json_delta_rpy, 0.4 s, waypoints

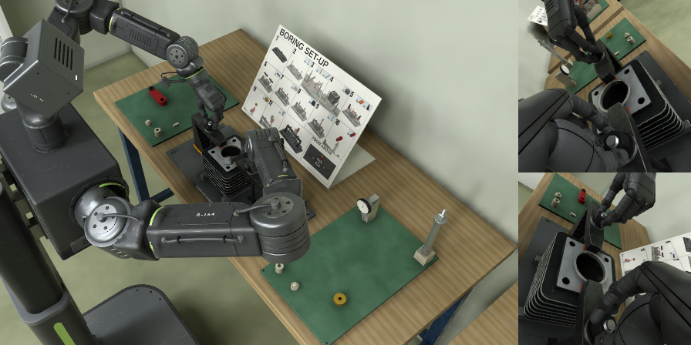R 455 -98 167, -1 0 -100, 44 90 0, 9, tips 3 26 102, 18 41 101, 7 54 105, -8 35 47, -18 35 43. L 470 93 168, 1 0 -100, -20 98 0, 5, tips 20 -28 103, 19 -57 106, 4 -34 96, -8 -36 47, -18 -35 43. Base. Camera -61 -804 1162, 40 51 -76, 79 -61 0

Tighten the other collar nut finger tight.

{"right": {"position": {"x": 0.7, "y": -0.1, "z": -0.5}, "rotation": {"roll": -0.2, "pitch": 0.0, "yaw": 0.1}, "grip": 0.00, "thumb": {"thumb_x": 15.0, "thumb_y": 36.2, "thumb_z": -20.0}, "index": {"index_x": -1.1, "index_y": -5.7, "index_z": -3.1}, "middle": {"middle_x": -3.6, "middle_y": -22.9, "middle_z": -12.0}, "ring": {"ring_x": 0.0, "ring_y": 0.8, "ring_z": 0.0}, "little": {"little_x": 0.3, "little_y": 0.0, "little_z": -0.1}}, "left": {"position": {"x": -3.4, "y": -5.9, "z": 0.3}, "rotation": {"roll": 0.0, "pitch": 0.6, "yaw": -15.8}, "grip": 0.00, "thumb": {"thumb_x": 0.4, "thumb_y": -34.9, "thumb_z": -21.0}, "index": {"index_x": -2.3, "index_y": 22.7, "index_z": -9.2}, "middle": {"middle_x": 0.0, "middle_y": -2.5, "middle_z": 1.6}, "ring": {"ring_x": -1.0, "ring_y": -1.0, "ring_z": 0.0}, "little": {"little_x": 0.3, "little_y": 0.0, "little_z": 0.0}}, "base": {"forward": 0.1, "left": 0.0, "turn_left": 0.0}}
